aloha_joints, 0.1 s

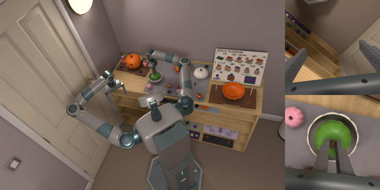R joints 87 39 -83 73 -94 94 -9, 726 -328 102, 0 0 -100, 68 -74 0, 15. L joints 113 34 -87 112 -66 97 -100, 507 128 293, 0 0 -100, 0 100 0, 128. Torso joints 675. Base. Camera -650 233 1581, 62 -17 -76, -47 -86 -20
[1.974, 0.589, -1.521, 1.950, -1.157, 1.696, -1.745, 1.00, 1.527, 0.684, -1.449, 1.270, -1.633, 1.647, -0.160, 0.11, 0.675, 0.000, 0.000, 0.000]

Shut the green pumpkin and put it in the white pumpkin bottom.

[1.974, 0.589, -1.521, 1.949, -1.157, 1.696, -1.746, 1.00, 1.525, 0.684, -1.449, 1.269, -1.633, 1.646, -0.161, 0.21, 0.675, 0.000, 0.000, 0.000]
